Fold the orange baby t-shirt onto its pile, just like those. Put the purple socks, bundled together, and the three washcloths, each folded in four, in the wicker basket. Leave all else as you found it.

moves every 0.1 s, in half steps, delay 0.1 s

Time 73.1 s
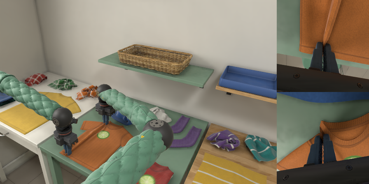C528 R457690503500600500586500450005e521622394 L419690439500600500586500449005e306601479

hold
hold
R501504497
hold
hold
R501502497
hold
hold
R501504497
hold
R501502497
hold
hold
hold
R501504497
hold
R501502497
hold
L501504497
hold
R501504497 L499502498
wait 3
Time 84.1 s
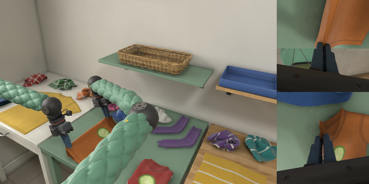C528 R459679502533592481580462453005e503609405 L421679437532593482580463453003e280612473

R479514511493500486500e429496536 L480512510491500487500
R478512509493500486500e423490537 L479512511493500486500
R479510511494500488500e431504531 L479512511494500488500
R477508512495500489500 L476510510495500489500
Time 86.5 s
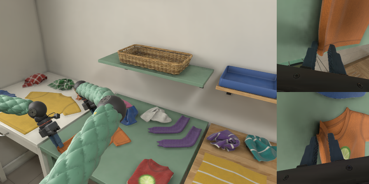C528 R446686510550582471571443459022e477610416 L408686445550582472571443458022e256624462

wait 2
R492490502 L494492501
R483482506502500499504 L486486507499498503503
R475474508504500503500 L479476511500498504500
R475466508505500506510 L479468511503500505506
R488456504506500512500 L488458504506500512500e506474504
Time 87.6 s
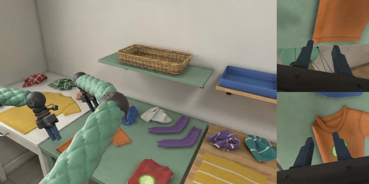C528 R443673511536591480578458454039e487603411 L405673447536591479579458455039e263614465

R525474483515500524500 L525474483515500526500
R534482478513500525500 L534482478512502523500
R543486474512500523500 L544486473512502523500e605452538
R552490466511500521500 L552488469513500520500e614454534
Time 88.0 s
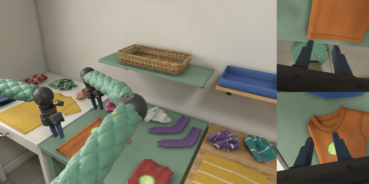C528 R449668508519598489584478451039e505602402 L411668443519598488584478451039e282603472

R554490466510500520500 L554490466512500519500e611458529
R554492466508500516500 L552494466508500516500e604466523
R552494466509500513500 L552496466506500512500
R549504468505500511500 L551504467506500508500
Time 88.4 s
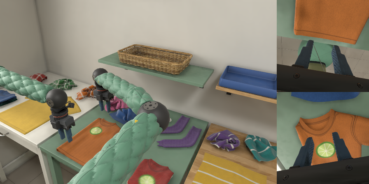C528 R460667501507600497586493450039e521604391 L423667437505600496586493450039e304594477

R546512472504500507500 L547512469505500506500
R541518475503500505500 L541518475503500505500
R537520476502500504500 L536522477502500504500
R528518481 L528518481
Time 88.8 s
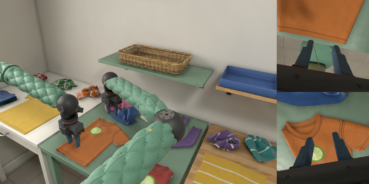C528 R469670496502600500587498450039e529607385 L432670431501600499587499450039e317592479

R518510486501500502500 L520512486501500502500
R509504491
L503500496
hold
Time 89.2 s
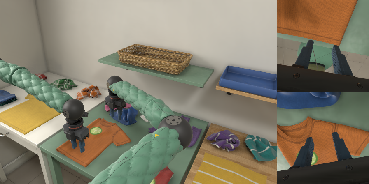C528 R474673493500600500587500450039e533609381 L436673429499600499587500450039e324593479

hold
hold
R501502497 L501502497
R501508497 L501508497e505506502
R501514497 L501516497
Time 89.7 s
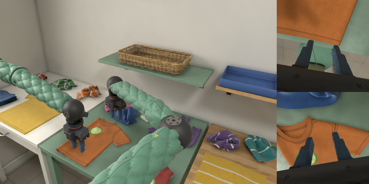C528 R474674493500600500587500450039e533609381 L436674429499600499587500450039e324593479

R501520497 L501520497502500499500
R502526499e494518510 L504526498
R502530499 L504530498
R501530497 L502532499
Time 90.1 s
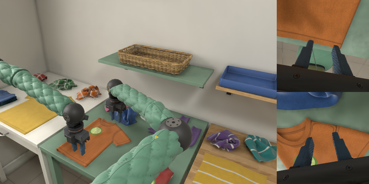C528 R474679493500600500587500450039e533611382 L436679429500600500587500450039e325595480

R501532497 L499532498
R502526499 L501526497
R499524498 L501524497
R499518498 L501516497
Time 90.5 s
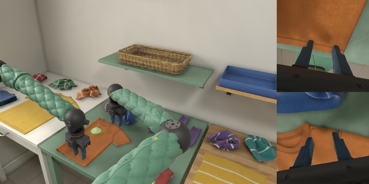C528 R474686494500600500587500450039e533614382 L436686429500600500587500450039e327599481

R501510497 L502510499
R501502497 L501504497
R501498497 L501500497
hold
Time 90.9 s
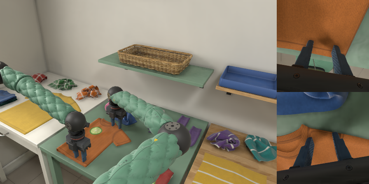C528 R474689494500600500587500450039e533616383 L437689429500600500587500450039e327601482

hold
R501498497 L501498497
R501502497 L501500497
R501504497 L501502497
R501504497 L501504497
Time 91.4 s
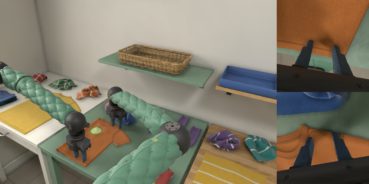C528 R474689494500600500587500450039e533616383 L437689429500600500587500450039e327601482

R499502498
R499502498 L499502498
R501504497 L499502498
R501504497 L501504497
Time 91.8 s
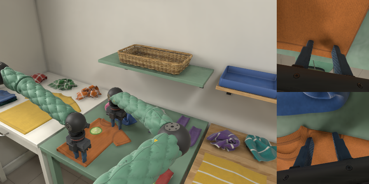C528 R474690494500600500587500450039e533617383 L437690429500600500587500450039e327602482

L501504497
hold
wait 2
R501504497500502500497 L501504497500500500497
hold
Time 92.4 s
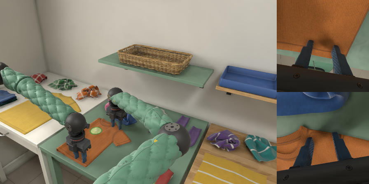C528 R474690494500600500587500450039e533617383 L437690429500600500587500450038e328602482

L499502498
hold
R501502497500500500496 L499502498500500500497
hold
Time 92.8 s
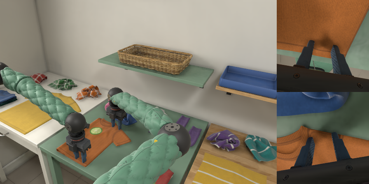C528 R474690494500600500586500449032e533617383 L437690429500600500587500450033e327602482

L501502497500500500497
hold
R501504497500500500496 L501502497500500500497
hold
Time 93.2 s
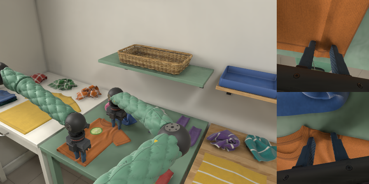C528 R474690494500600500586500449029e533617383 L437690429500600500587500450028e327602482

hold
hold
R501502497499500498496 L499502498502500499497
hold
R501504497500500500497 L501502497500500500497
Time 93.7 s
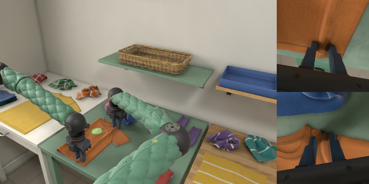C528 R474690494500600500586500449025e533617383 L437690429501600500587500450025e327602482

L501504497500500500490
R501504497500500500497 L501502497500500500497
L498502496500500500505
hold
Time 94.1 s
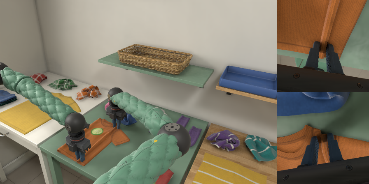C528 R474690494500600500586500449020e533617383 L437690429501600500587499450020e327602482

L499504498
R501502497500500500497 L499502498501500502497
hold
R501504497 L501502497500500500496
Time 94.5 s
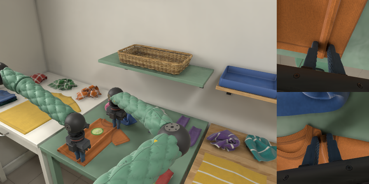C528 R474690494500600500586500449017e533617383 L437690429500600501587500450018e327602482

hold
R501504497500500500496 L499504498500500500496
hold
R501504497499500498497
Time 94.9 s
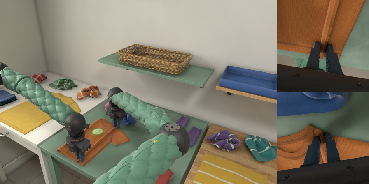C528 R474690494499600500586501449014e533617383 L437690429501600500587500450013e327602482

L501502497
R501504497500500500494 L501502497500500500493
R501504497500500500495 L501504497500500500494
L499502498500500500495
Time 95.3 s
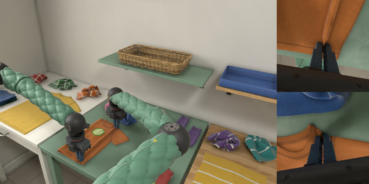C528 R474690494500600500586500449004e533617383 L437690429501600500587499450004e327602482

hold
hold
L501504497
hold
L501502497
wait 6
L501504497
hold
hold
L501502497
hold
hold
hold
hold
hold
L501504497
hold
L501502497
hold
hold
hold
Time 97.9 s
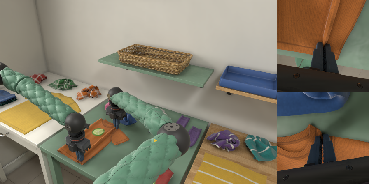C528 R474690494500600500586500449005e533617383 L437690429501600500587500450003e327602482

hold
L501504497
hold
L501502497
hold
hold
hold
hold
hold
L501504497
hold
L501502497
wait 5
L501504497
hold
L501502497
hold
hold
hold
R501498497 L499498498
R497492499 L496492500
R494482501 L494482501
R492472502 L490472503499502503500
R490464503 L488466504
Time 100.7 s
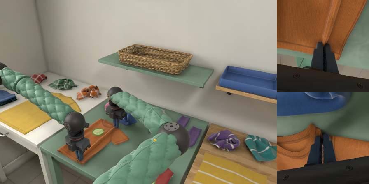C528 R473688494500600500586500449004e532616384 L436688430501600500586500450003e325601481

R488462504 L487464505
R486462507 L485464506
R486466507 L485466506
R485466506 L484466508
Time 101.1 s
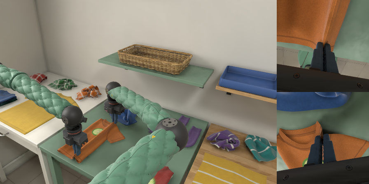C528 R471682496500600500586500449004e530613385 L433682431500600500586500449003e321599481

R485466506 L484464508e477488494
R482464509 L483464506
R482464509 L483466506
R481464507 L482466509
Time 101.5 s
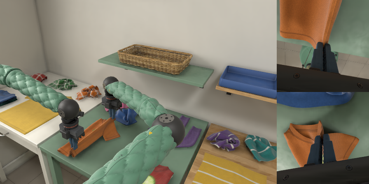C528 R467674498500600500586500449004e527609387 L429674434500600500586500449003e313595479

R480468508 L480466510
R479468511 L480468510
R480468510 L480470508
R480470508 L480472510
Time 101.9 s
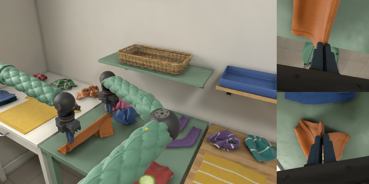C528 R462668501500600500586500449004e523606390 L424668436500600500586500449003e307593477

R478472509 L479472511
R475472513 L476472510e471496492
R475472513 L474474511
R472474512 L475474513
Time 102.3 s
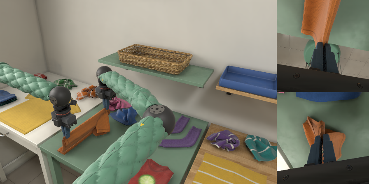C528 R457662504500600500586500449004e518604393 L419662439500600500586500449003e299591475

R475476513 L475476513
R477478512 L475478513
R478480509 L479482511
R485484506 L484486508
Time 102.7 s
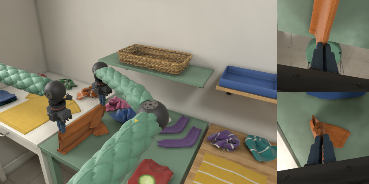C528 R452658506500600500586500449004e515602396 L415658442500600500586500449003e294591474

R490490503 L490490503
R496494500 L496492500
hold
R499496498
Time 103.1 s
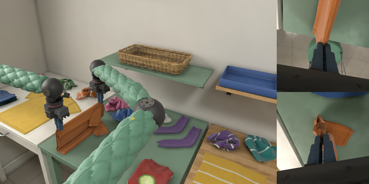C528 R450656508500600500586500449004e512601397 L412656444500600500586500449003e291592473

hold
hold
hold
hold
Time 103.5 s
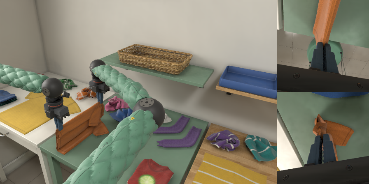C528 R449656508500600500586500449004e512601398 L412656444500600500586500449003e290592473

hold
hold
hold
hold
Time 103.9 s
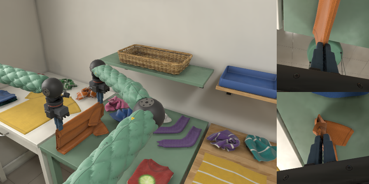C528 R449656508500600500586500449004e512601397 L412656444500600500586500449003e290592473

hold
hold
hold
hold
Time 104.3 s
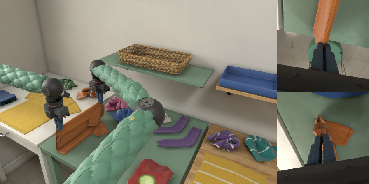C528 R449656508500600500586500449004e512601397 L412656444500600500586500449003e290592473

R494496501 L494496501
R488496506 L487498505500498500500
R480496510503498501500 L480498508
R479498511 L478498509e475508495
R483498506 L483500506
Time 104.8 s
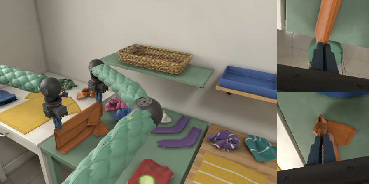C528 R446656510500600501587500450004e509602400 L408656446500600500586500450003e285593471

R492502502501500502500 L492504502503500501500
R504514495503500505500 L504516494505500504500
R512526492504500507500 L513524491505500509500
R517528489506500508500 L517528489505500509500
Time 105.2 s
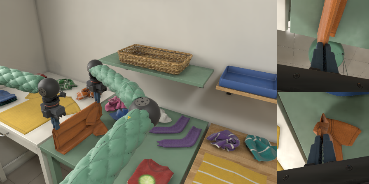C528 R445659511498600502587503450004e511604399 L407659446498600501586502450003e288593472

R517526489506500508500 L516526487505500509500
R516520487505500509500 L516522487506500508500
R516520487505500509500 L518520486506500508500
R521520485505500509500 L520520486505500509500
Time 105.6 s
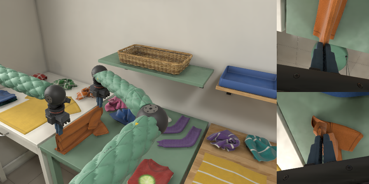C528 R448665509491599505586510450004e518609395 L411665444492600505586510450003e297592475

R521520485505500511500 L521518485505500509500
R522520486507500510500 L521520485505500511500e560496512
R519520488507500510500 L520520486507500510500e556492509
R518518486505500511500 L519518488507500510500
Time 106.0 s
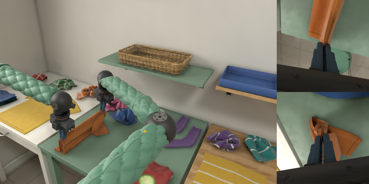C528 R452669507485599509585517451004e523613391 L415669442485599508585517450003e306591477

R518518486506500512500e523530484 L519518488505500511500
R519518488506500512500e524532481 L518520486506500512500
R520520486506500512500 L520520486508500512500
R520520487508500512500 L520518486508500512500
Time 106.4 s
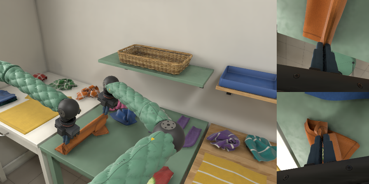C528 R457675504476596514583528452004e532620384 L419675439476596514583527452003e322589478

R520518487508500512500 L518518486506500512500
R518518486507500514500 L518518486507500514500
R520516486508500516500 L520518486510500515500
R520516486510500515500 L522514486510500515500
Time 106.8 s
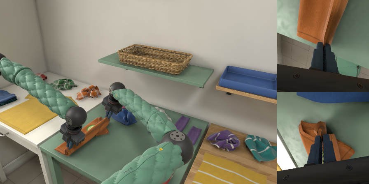C528 R461679502467592519580538454004e538627378 L423679437467593519580538453003e336588478

R522514486510500515500 L522514486508500516500
R520512487507500514500 L521514485507500514500
R522512486507500514500 L521512485509500513500
R521512485506500512500 L521510485508500512500
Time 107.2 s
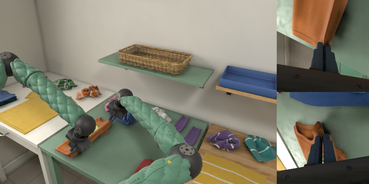C528 R465682500459588524576548456004e543633372 L427683435458588524576548456003e347588477

R523510484507500510500 L521510485506500508500
R520506486506500508500 L521508485504500507500
R518506486504500507500 L518506486504500507500
R513502491 L513502491
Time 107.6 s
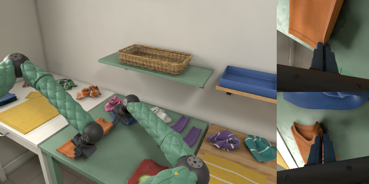C528 R470685496451583529572556459004e548640364 L433685431452583528572556458003e362589475

R510500493501500502500 L510500493501500502500
hold
hold
L497498499
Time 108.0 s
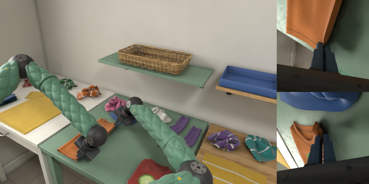C528 R472686495450582529571558459004e549640363 L435686430450582529571557459003e364589474

hold
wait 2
R496498502 L496498500
hold
hold
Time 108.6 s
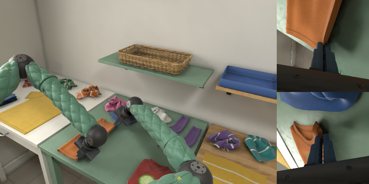C528 R472686495450582529571558459004e549641363 L435686430450582529571557459003e364589474

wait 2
R497496499500500500518 L497496499500500500519
hold
L497498499
hold
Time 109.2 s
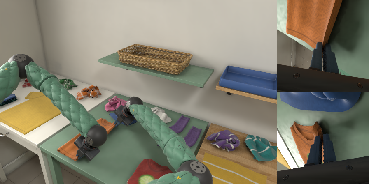C528 R472686495450582529571558459022e549641363 L435686431450582529571557459022e364589474

hold
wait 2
R504490494 L505490493
R511482490499500498503 L512482489499500498503e513496495
R520474486497500495500 L520474486
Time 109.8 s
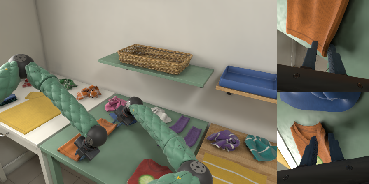C528 R473685495450582529571558459022e550640362 L436685430451582528571557459022e365588474

R520468483496502493507 L520470486497500495507
R519464484495504494500 L512466492493502490500
R512460487492506493505 L500462500489506488505
R503462489487512493500 L490462507485512483500
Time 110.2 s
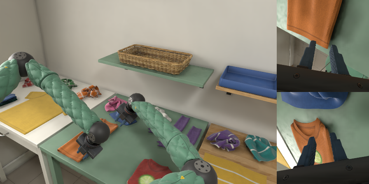C528 R477680492453584528572554457029e551635360 L439680428454585527573553457029e364586473

R503462492486516494504 L488462511479518481504
R504466491484520495500 L485466514477522481500
R502470490485522497503 L485472514478524480503
R498478492485524497500 L485478514482524482500
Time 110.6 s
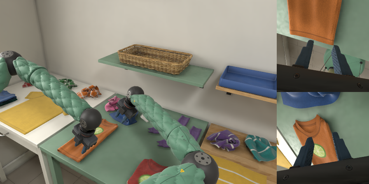C528 R479672490461589523568545442041e551626361 L437672430470594518572534439041e343588478

R496482493485524497500 L483482515484524486500
R495486491486524498500 L480488519485526488500e433528510
R495488489488524499504 L478490523487526488504e432528508
R494488488488524499500 L474490524487526488500e428528505
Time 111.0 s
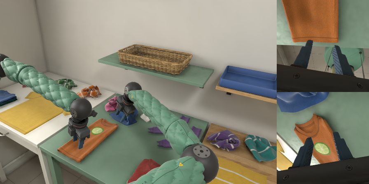C528 R478669488466592520556537426046e550621362 L433669434483598510561519423045e328592479

R493490486488524499500 L471490526488526490500
R490492485487526500500e493484508 L471490531490528489500
R490492485487528500503 L472492532492530488503
R489492483488528499500 L470494533493530490500
